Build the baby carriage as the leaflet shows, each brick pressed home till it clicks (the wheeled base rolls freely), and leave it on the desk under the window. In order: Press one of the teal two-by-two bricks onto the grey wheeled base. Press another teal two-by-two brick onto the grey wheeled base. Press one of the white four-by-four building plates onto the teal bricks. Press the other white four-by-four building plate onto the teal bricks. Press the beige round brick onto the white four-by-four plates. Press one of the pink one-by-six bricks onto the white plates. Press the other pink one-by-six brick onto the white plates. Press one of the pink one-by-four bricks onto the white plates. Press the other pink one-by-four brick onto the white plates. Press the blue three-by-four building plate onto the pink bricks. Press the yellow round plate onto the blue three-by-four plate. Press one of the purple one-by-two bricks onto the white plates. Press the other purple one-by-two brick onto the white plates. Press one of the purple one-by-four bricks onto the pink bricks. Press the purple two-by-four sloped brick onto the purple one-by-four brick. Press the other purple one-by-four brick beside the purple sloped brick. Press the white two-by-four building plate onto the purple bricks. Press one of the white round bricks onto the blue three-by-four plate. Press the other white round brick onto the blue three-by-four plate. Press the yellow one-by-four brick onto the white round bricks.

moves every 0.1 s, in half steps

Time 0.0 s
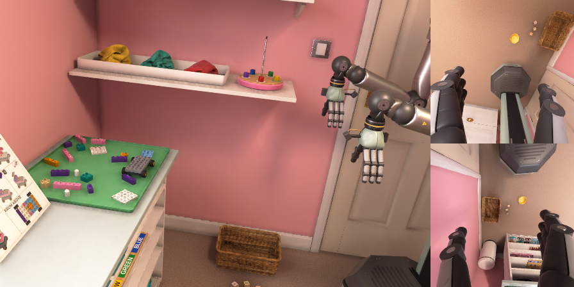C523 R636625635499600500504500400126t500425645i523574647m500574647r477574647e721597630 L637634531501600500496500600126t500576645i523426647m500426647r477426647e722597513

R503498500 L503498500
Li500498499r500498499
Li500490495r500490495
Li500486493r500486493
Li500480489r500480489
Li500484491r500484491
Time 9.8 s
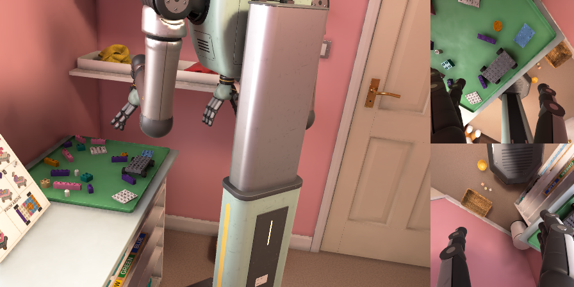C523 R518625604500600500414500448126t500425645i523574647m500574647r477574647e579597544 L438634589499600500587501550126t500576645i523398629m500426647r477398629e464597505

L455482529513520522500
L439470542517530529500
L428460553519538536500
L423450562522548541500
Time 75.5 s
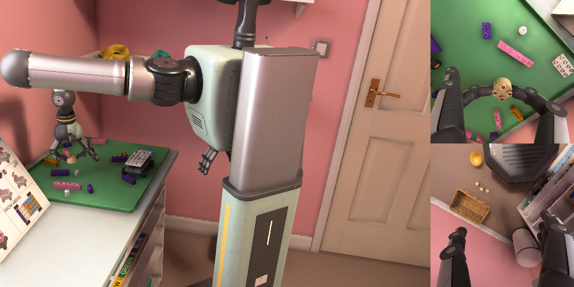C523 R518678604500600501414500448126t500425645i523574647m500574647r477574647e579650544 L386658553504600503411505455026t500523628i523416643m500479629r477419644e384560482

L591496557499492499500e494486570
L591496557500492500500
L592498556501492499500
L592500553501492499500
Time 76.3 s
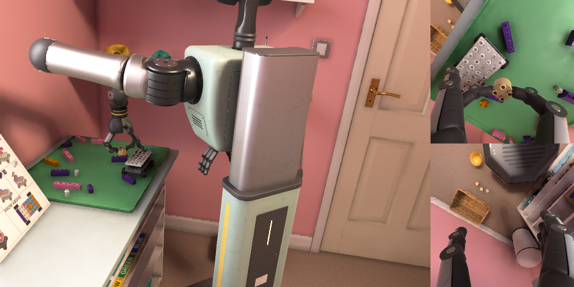C523 R518679604500600501414500448126t500425645i523574647m500574647r477574647e579651544 L425658577504600503416505445026t500523628i523416643m500479629r477421645e387558517

L579502550500492500500
L558514534
L538520521501498499500
L519512509501498499500
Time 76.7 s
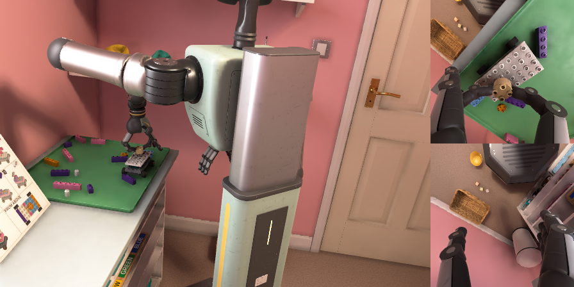C523 R518679605500600500414500448126t500425645i523574647m500574647r477574647e579650544 L438660586504600503419505442026t500523628i523416643m500479629r477421645e392560531

hold
L500498500
hold
hold
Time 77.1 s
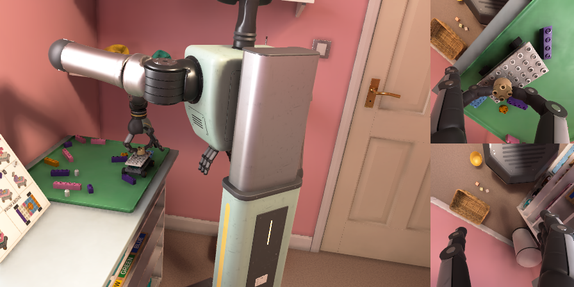C523 R518678604500600500414500448126t500425645i523574647m500574647r477574647e579650544 L439661586504600503419505442026t500523628i523416643m500479629r477421645e393561532

L499502499499500504500
L496506502499498507500
L499506501497498506500
L501504501
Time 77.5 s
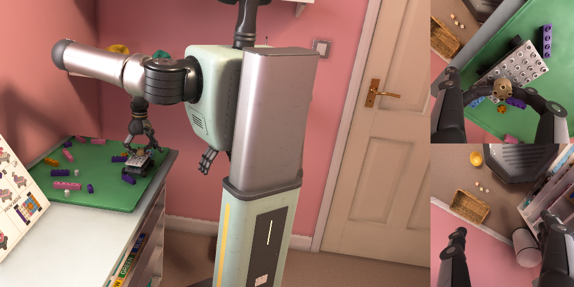C523 R518679604500600500414500448126t500425645i523574647m500574647r477574647e579650544 L438662586501600502419502441026t500523628i523416643m500479629r477421645e394561534

L501504499
L501506499
L501510499
L501512499
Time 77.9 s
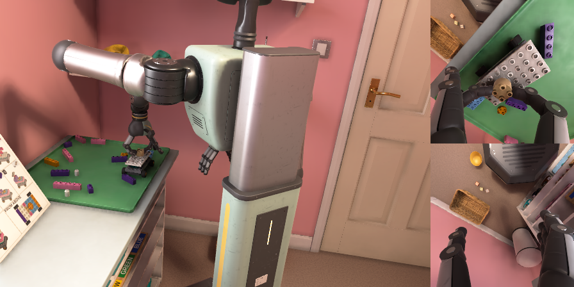C523 R518678604500600501414500448126t500425645i523574647m500574647r477574647e579650544 L438664587501600502419502441026t500523628i523416643m500479629r477421645e394562535

L501514499
L501514499
Lt500485492m500524488r500501500
hold
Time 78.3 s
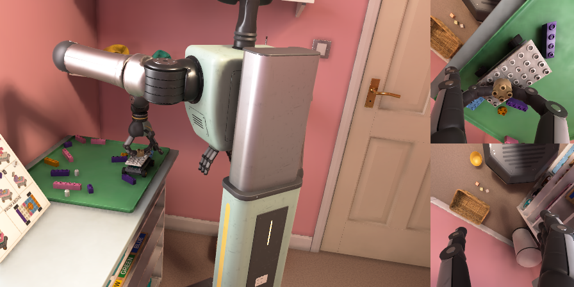C523 R518679604500600501414500448126t500425645i523574647m500574647r477574647e579650544 L438664587501600502419502441026t500523628i523416643m500479629r477421645e394562535

hold
L501504496t500492496i500497498m500513495
L501500496t500500501i500499500m500501500r500499500
L501498496t500501500
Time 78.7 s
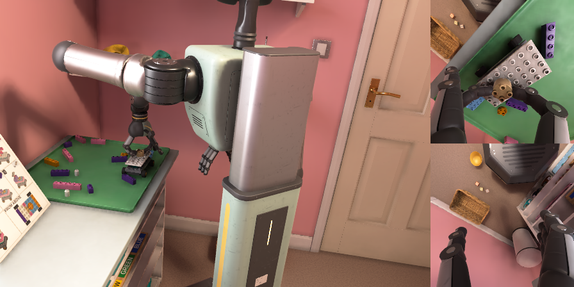C523 R518679605500600500414500448126t500425645i523574647m500574647r477574647e579650544 L438664587501600502419502441027t500523628i523417644m500478629r477421645e394562535

Lm500499500
Lt500501500
L501498499t500501500m500499500r500499499
L501484499t500504500i500497498m500497500r500496498
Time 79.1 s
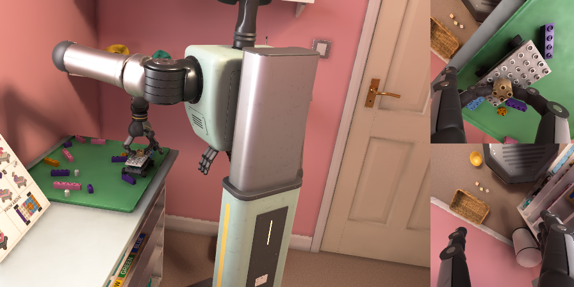C523 R518678604500600500414500448126t500425645i523574647m500574647r477574647e579650544 L438664586501600502419502441030t500525628i523416643m500477630r477420645e394562535

L500468500m500496500
L487458502i500498499m500497500
L469456502t500497501i500483487m500501501r500479486e492470479
L439472505t500495501m500504501e487478470
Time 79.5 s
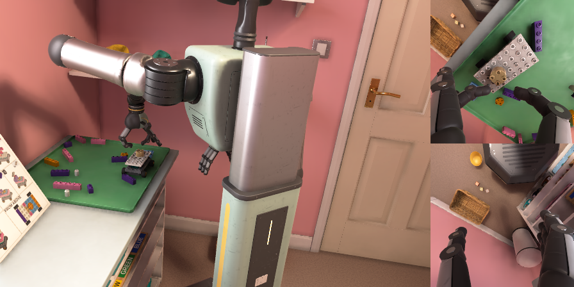C523 R518679604500600500414500448126t500425645i523574647m500574647r477574647e579651544 L433655587501600502419502441034t500527628i523407637m500475630r477409638e393557532

L414488509501500499500e484490461
L399498511t500498500m500502500
L393500511t500495498i500498499m500508496r500502501
L391498510500498500500t500499500i500497497m500501500r500499499
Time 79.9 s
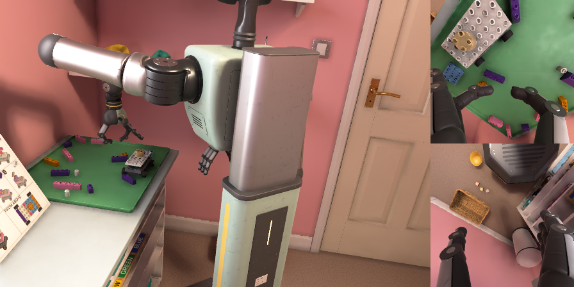C523 R518679604500600500414500448126t500425645i523574647m500574647r477574647e579650544 L411655590502600502419503441024t500522628i523400631m500480629r477400631e389556524

L393498511501498499500t500499499i500498498m500505498r500500501
L393498511t500496498i500503502m500509497r500503503
L393502511t500501500i500499499m500498501r500499499e503500508
L396516511t500501501e507502519
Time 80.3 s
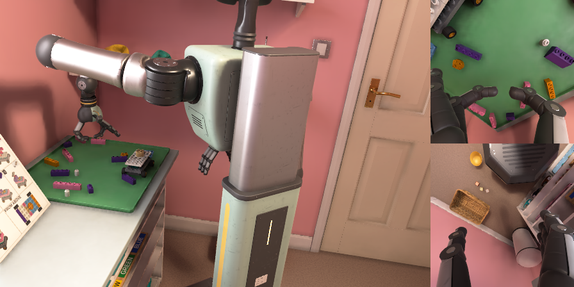C523 R518679604500600501414500448126t500425645i523574647m500574647r477574647e579650544 L387656593503600503420504440019t500521628i523400631m500484628r477402633e389557522

L402532514500500500500
L410552511501498499500r500497498
L420562509
L439554505r500496496
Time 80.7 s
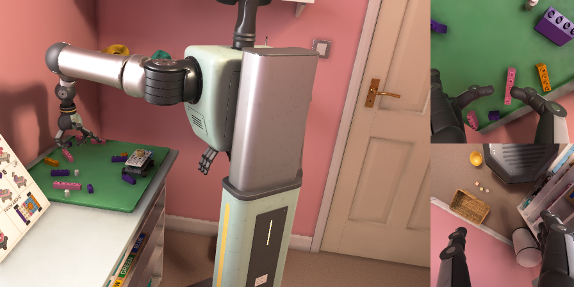C523 R518678604500600501414500448126t500425645i523574647m500574647r477574647e579651544 L367668595505600503420506440025t500522629i523398629m500479630r477400631e391563529

L461538505r500498498
L482518502r500498498
hold
hold
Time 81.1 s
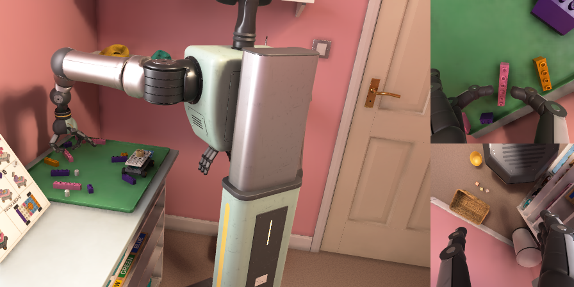C523 R518678604500600501414500448126t500425645i523574647m500574647r477574647e579651544 L363672595504600503420505440026t500522629i523398629m500479630r477397629e393567533

hold
L503508500
L503518500
L503522500
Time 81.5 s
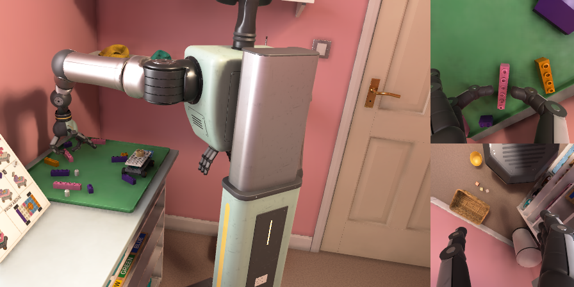C523 R518679604500600501414500448126t500425645i523574647m500574647r477574647e579651544 L363674596504600503420505440026t500522629i523398629m500479630r477397629e394569534

L501520499t500498500m500501500
L501516499t500495500m500504500
L503510500
Lt500496500m500504500
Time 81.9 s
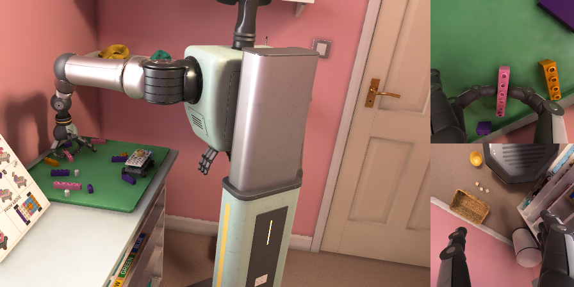C523 R518678604500600501414500448126t500425645i523574647m500574647r477574647e579651544 L363678596504600503420505440019t500519629i523398629m500482630r477397629e394571535

Lt500497500m500504500
Lt500497500m500504500
Lt500497500m500504501
Lt500497500m500504501
L504496498t500499498m500504498r500501501
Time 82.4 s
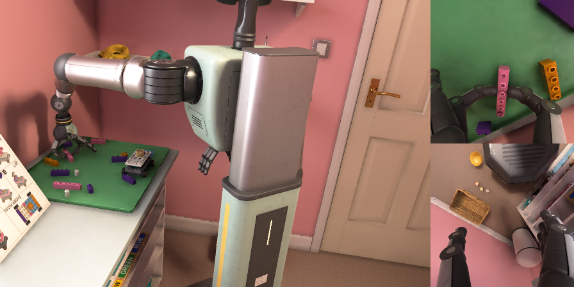C523 R518678604500600501414500448126t500425645i523574647m500574647r477574647e579651544 L363678596504600503420505440013t500516630i523398629m500486631r477397629e394571535

L505486497500502500500t500493495i500504504m500513492r500505504
L511470497t500487491i500506505m500521484r500506505
L527446494500508500500t500486491m500522484r500506505
L545428489500514500500t500485491i500506505m500523485r500506505
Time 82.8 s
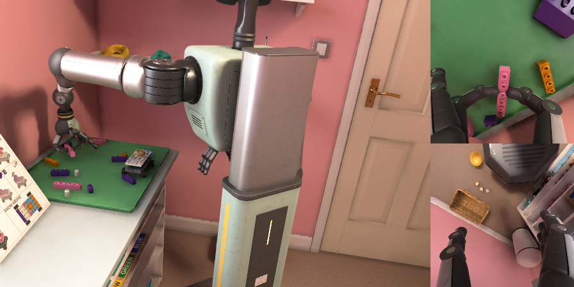C523 R518679604500600500414500448126t500425645i523574647m500574647r477574647e579651544 L367670595504600503418505443010t500515628i523404634m500488629r477403634e392567532

L560420487500520500500i500506505r500506505e482444460
L569424484500522500500i500507505r500507505e490444467
L578436482500526500500r500507504e491458468
L585446483500528500500r500507504e494466473
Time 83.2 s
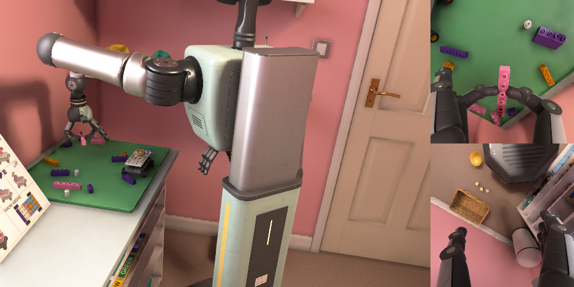C523 R518678604500600500414500448126t500425645i523574647m500574647r477574647e579651544 L383655591504600503409505459010t500515628i523411639m500488630r477411640e389555522

L592466481499530499500i500504503m500523484r500507504e496478480
L597482479499532499500i500505503r500507504
L601492478499534499500r500507504
L602496479500534500500i500501500
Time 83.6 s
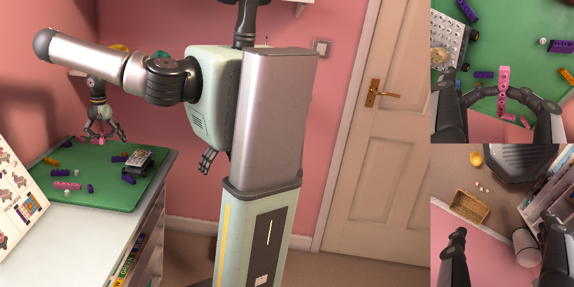C523 R518679604500600500414500448126t500425645i523574647m500574647r477574647e579651544 L403651587505600501402505483010t500515628i523416643m500488630r477419644e388552518

L602500479500532500500i500501500r500504502
L599502479499532499500i500502501
L594508479499532499500i500504502e510498528
L585518483500528500500e510500531
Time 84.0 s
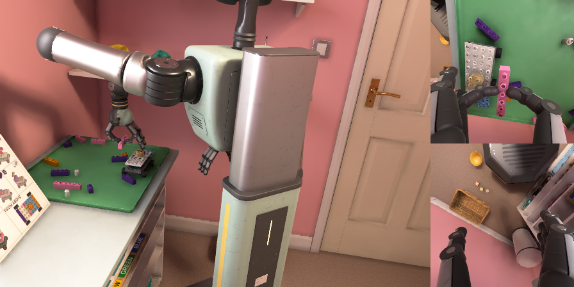C523 R518679604500600500414500448126t500425645i523574647m500574647r477574647e579651544 L424653582505600500400505507010t500515628i523418643m500488630r477421645e389552522

L563526487500520500500
L539526492500512500500i500503501r500501500
L521516495
L505504497500502500500
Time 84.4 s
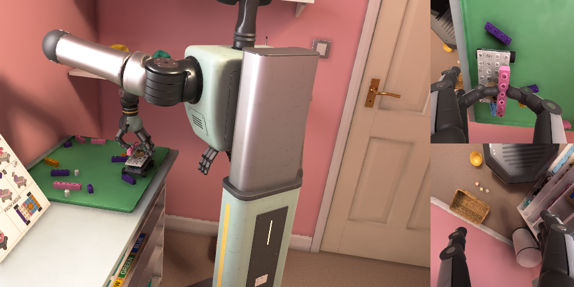C523 R518679605500600500414500448126t500425645i523574647m500574647r477574647e579651544 L432657581505600499401505515010t500515628i523421645m500488630r477423645e391554527

L501498499i500502501
L501498499
hold
L500502497501500499500
L497508497
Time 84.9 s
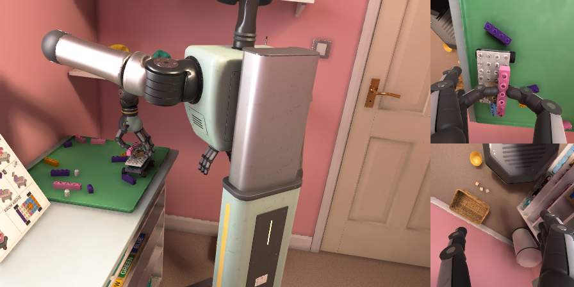C523 R518679604500600500414500448126t500425645i523574647m500574647r477574647e579651544 L431658581505600500401505515010t500515628i523422645m500488630r477423645e391554526

L500516497503500500500
L504520498
L504516498
L503510500
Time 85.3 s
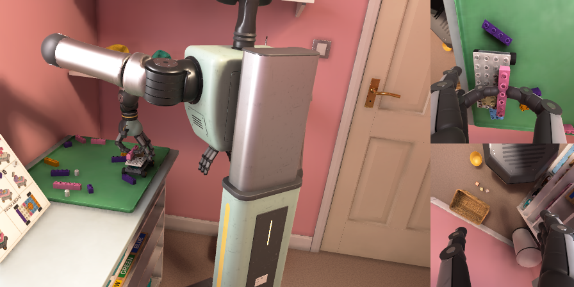C523 R518679604500600500414500448126t500425645i523574647m500574647r477574647e579651544 L432662580505600501401505515010t500515628i523422645m500488630r477423645e390556526

L501506499
L501506499
L501506499
L503506500
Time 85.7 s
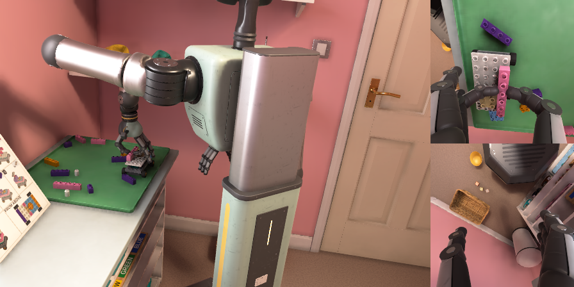C523 R518678604500600501414500448126t500425645i523574647m500574647r477574647e579651544 L431663580505600501401505515010t500515628i523422645m500487630r477423645e390557526

L501508499
L501506499
hold
hold
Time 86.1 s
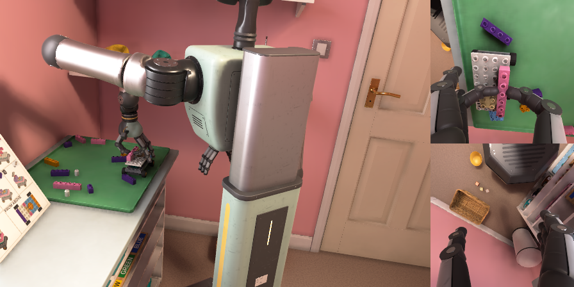C523 R518679604500600501414500448126t500425645i523574647m500574647r477574647e579651544 L431663581505600501401505515010t500515628i523422645m500487630r477423645e390557526

L503508497
L503512497
L503516497
L503518497
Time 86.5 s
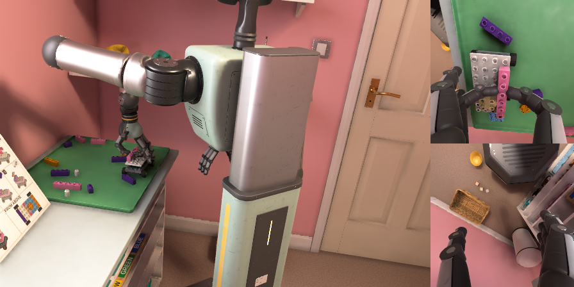C523 R518678604500600501414500448126t500425645i523574647m500574647r477574647e579651544 L432664581505600501401505515010t500515628i523422645m500487629r477423645e390558527

L503520497
L503520497
L503520494
hold
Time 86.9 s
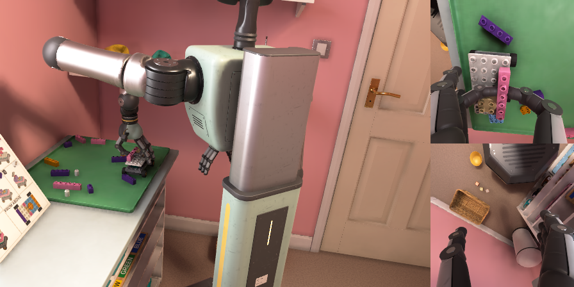C523 R518679604500600501414500448126t500425645i523574647m500574647r477574647e579651544 L431665581505600501401505515010t500515627i523423645m500487629r477423645e390559527

hold
hold
hold
hold
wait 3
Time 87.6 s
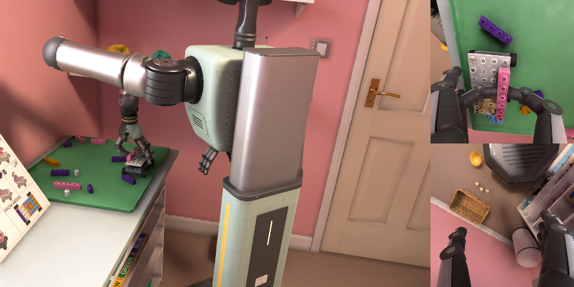C523 R518678604500600501414500448126t500425645i523574647m500574647r477574647e579651544 L431665581505600501401505515010t500515627i523422645m500487629r477422645e390559527

hold
hold
hold
hold
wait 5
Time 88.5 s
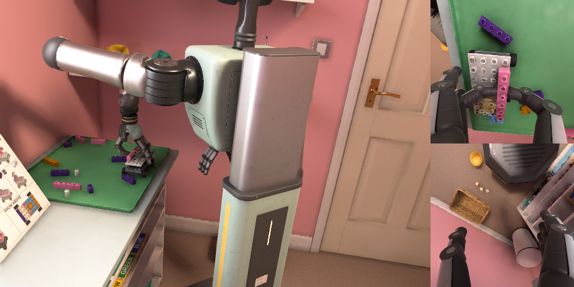C523 R518678604500600501414500448126t500425645i523574647m500574647r477574647e579651544 L431665581505600501401505515010t500515627i523423645m500487629r477422645e390559527

hold
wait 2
L504506496t500492496m500514493
L504500496t500499500m500502500
L503498497t500501500m500500501
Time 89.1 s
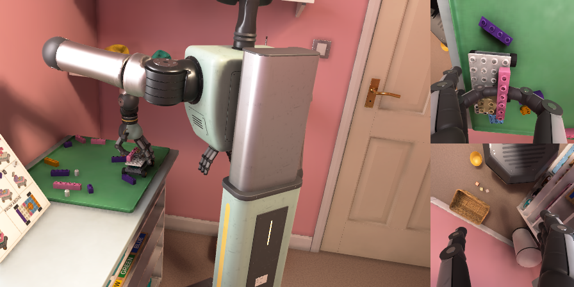C523 R518679604500600500414500448126t500425645i523574647m500574647r477574647e579651544 L431665581505600501401505515010t500515627i523423645m500487629r477422645e390559527

Lm500499500
Lt500501500m500499500
L504498498t500501499
L503484500t500503500m500497500
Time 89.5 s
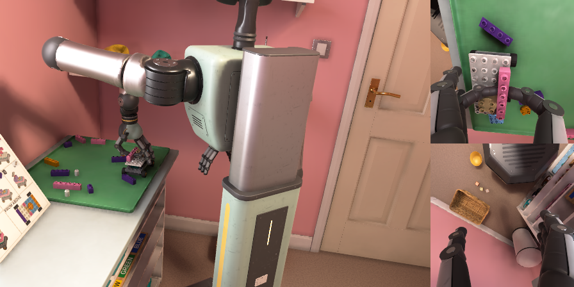C523 R518678604500600500414500448126t500425645i523574647m500574647r477574647e579651544 L432665580505600501401505515014t500517627i523423645m500486630r477422645e390559527

L500468497500502500500t500503500
L489458488500510500500
L476458473500524500500i500489494r500489494e493468466
L455472454499542499500t500503501i500484491m500496500r500486492
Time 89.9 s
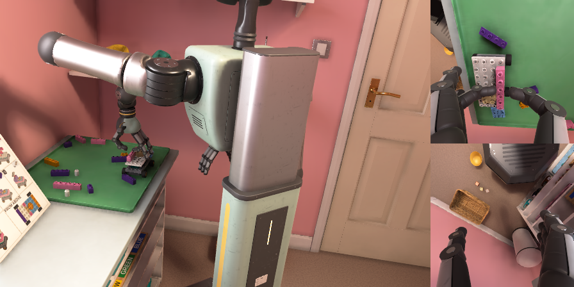C523 R518678604500600500414500448126t500425645i523574647m500574647r477574647e579651544 L429657578505600500403505524019t500520627i523421645m500483630r477421644e389554522

L437490438497558497500i500480488m500496501r500486492
L427500429497566497500t500502502i500485490r500487492
L425500428497568497500i500490492r500490493
L425498428499570499500t500501501r500491493e493492430
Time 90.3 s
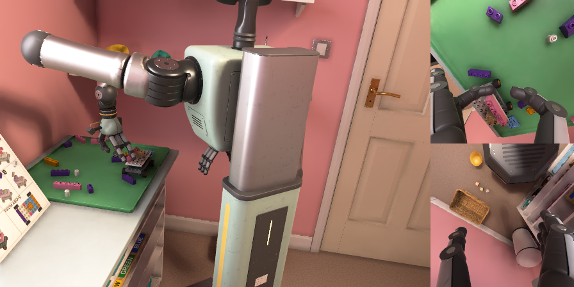C523 R518678604500600500414500448126t500425645i523574647m500574647r477574647e579651544 L414656563507600496424508565025t500522629i523401632m500480630r477404634e385552505

L428500427497570500500i500497497r500494495e495496434
L430512429497568500500i500497498e497506438
L430528432497566500500i500497498
L436546437496562502500i500496496r500499499
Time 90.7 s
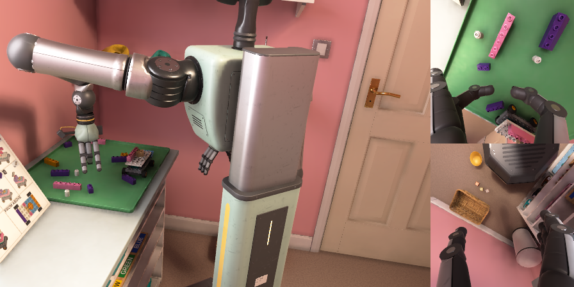C523 R518679604500600500414500448126t500425645i523574647m500574647r477574647e579651544 L397659548505600491466510593025t500523629i523399631m500479630r477398630e384553490

L443558444496556502500i500498498e498542469
L455554454497544503500i500498498e498546469
L468538466499532501500i500496497e500532479
L486518482499518501500e500512492
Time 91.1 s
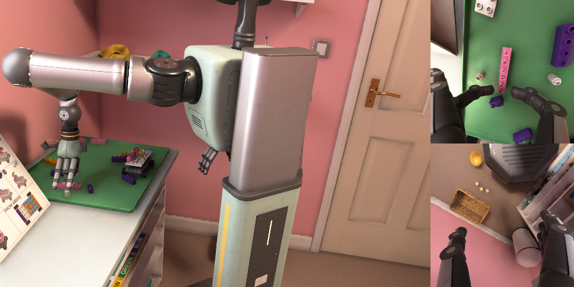C523 R518678604500600501414500448126t500425645i523574647m500574647r477574647e579651544 L386671538501599488499512599026t500523629i523399631m500479630r477398629e384561484

L497504495i500498498e499500499
hold
hold
hold
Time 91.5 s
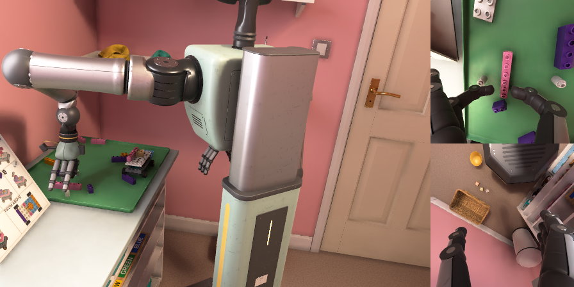C523 R518679604500600500414500448126t500425645i523574647m500574647r477574647e579650544 L386671537500599488501512599026t500523629i523397629m500479630r477397629e384561484

hold
hold
L504498501
hold
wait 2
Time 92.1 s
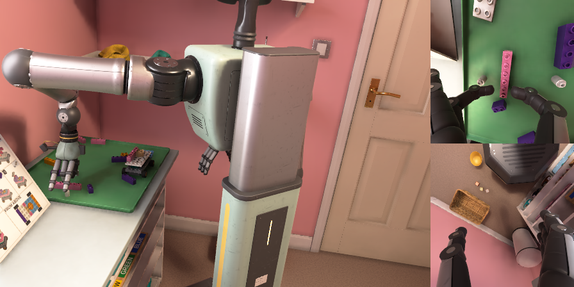C523 R518678604500600501414500448126t500425645i523574647m500574647r477574647e579650544 L386671537500599488501512599026t500523629i523397629m500479630r477397629e384561484

L503508500
L503518500
L503522500e497518503
L503522500t500498500m500502500e497520500
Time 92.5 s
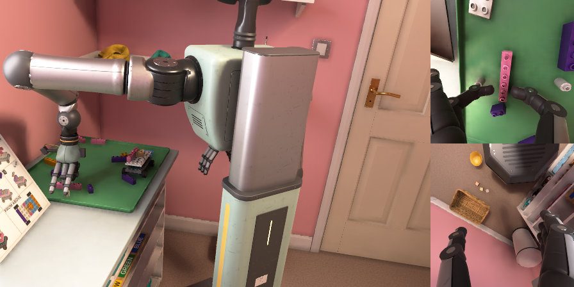C523 R518679604500600501414500448126t500425645i523574647m500574647r477574647e579651544 L386675537500599488501512599026t500523629i523397629m500479630r477397629e384563485

Re499500501 L501516499t500495500m500505500
L501508501
Lt500496500m500505500
Lt500497500m500505500
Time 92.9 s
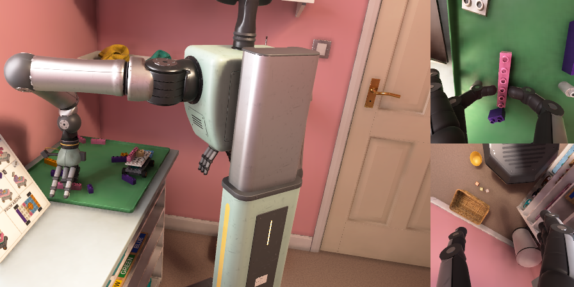C523 R518679604500600500414500448126t500425645i523574647m500574647r477574647e579651544 L386678537500599487501513599017t500519629i523397629m500484631r477397629e384564486

L501498499t500497500m500505500
Lt500497500m500505500
Lt500499499m500504498
L503496500t500493495i500505504m500513492r500505504
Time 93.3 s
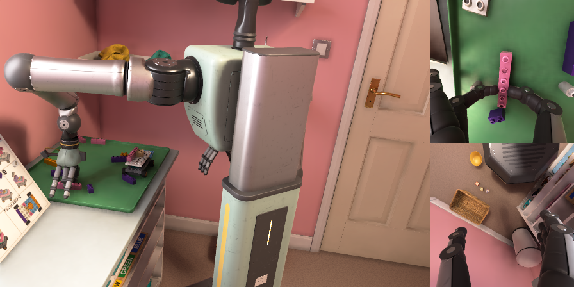C523 R518678604500600501414500448126t500425645i523574647m500574647r477574647e579651544 L386678537500599488501512599012t500517630i523397629m500487631r477397629e384564486

L504486501500502500500t500487491i500506505m500521485r500506505
L509470505500506500500t500486490i500506505m500522484r500506505
L524446516500520500500t500484491i500506505m500523485r500506505
L540426528500534500500i500506505r500506505
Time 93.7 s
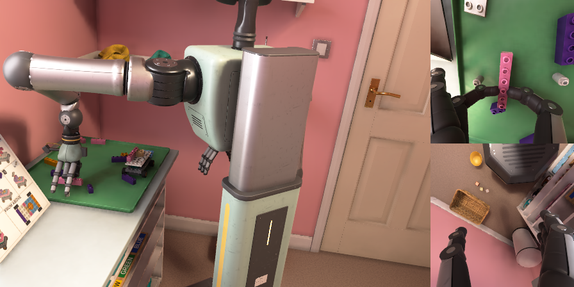C523 R518678604500600501414500448126t500425645i523574647m500574647r477574647e579651544 L388672539499599488508512599010t500516628i523404634m500488629r477404634e384562485

L554422538500544500500i500507505r500507505
L562430542500550500500t500485490i500507504r500507504
L569442549500558500500i500506504m500524484r500507504
L574458553500562500500i500507504r500507504e505458575
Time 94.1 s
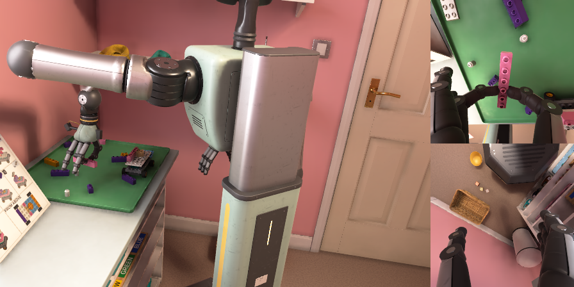C523 R518678604500600501414500448126t500425645i523574647m500574647r477574647e579651544 L401656548495599490544512589010t500516629i523412640m500488630r477412640e384556493

L577478555500564500500i500507504r500507504e511458590
L578490557500566500500i500505503r500507504
L579498555500566500500i500504502r500506503
L578498554500566500500
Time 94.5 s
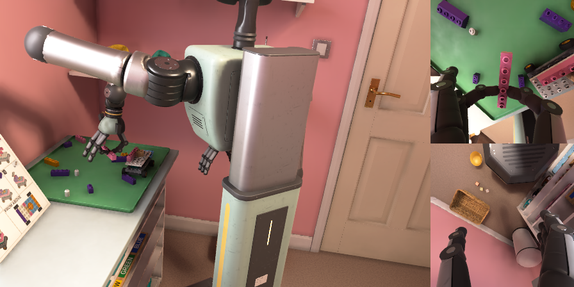C523 R518679604500600501414500448126t500425645i523574647m500574647r477574647e579651544 L417654561490599493581512557010t500516629i523418644m500488630r477419644e387550513

L577498555500566500500
L579498555500566500500e535488590
L576500553501564499500i500502500r500501500e538488580
L571504553501562499500
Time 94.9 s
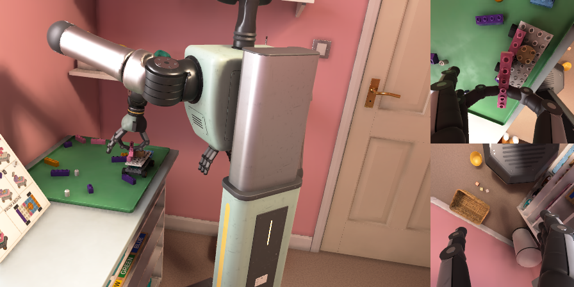C523 R518679604500600501414500448126t500425645i523574647m500574647r477574647e579651544 L434654573488599499599512510010t500516629i523420644m500488630r477422645e394547532

L553512540500546500500
L535518524500530500500i500501501
L516514509501514499500
hold
